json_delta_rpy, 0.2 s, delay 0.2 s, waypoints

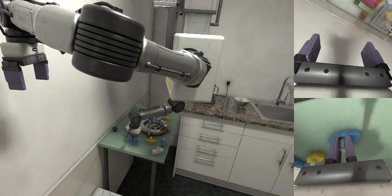R 268 -177 865, 0 0 -100, 96 -27 0, 13. L 525 358 1427, 0 0 -100, 0 100 0, 94. Base. Camera 183 814 1572, 1 -93 -36, -100 -3 6

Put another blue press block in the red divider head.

{"right": {"position": {"x": -38.7, "y": -41.2, "z": 70.0}, "rotation": {"roll": 0.1, "pitch": -0.1, "yaw": 5.1}, "grip": 0.00}, "left": {"position": {"x": -0.5, "y": 0.1, "z": 0.6}}, "base": {"forward": -0.6, "left": 0.2, "turn_left": 0.0}}
